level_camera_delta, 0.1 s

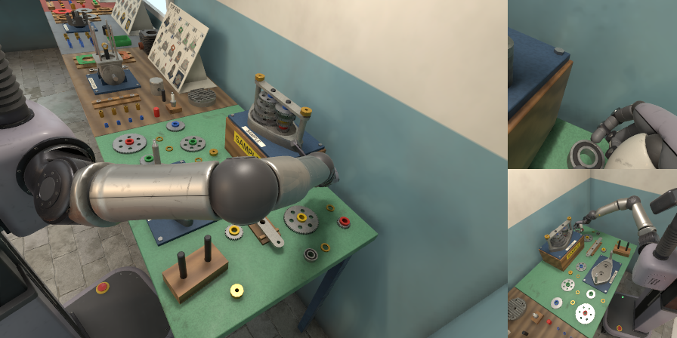R 230 551 585, -19 89 41, 92 2 40, 19, tips 14 17 91, 14 59 92, 5 38 53, -8 36 47. Base. Camera 636, 7 67 74, 99 -10 0

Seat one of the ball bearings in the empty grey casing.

R500500500500500500485t500507498i501492497m500500501r500500501 B499500495
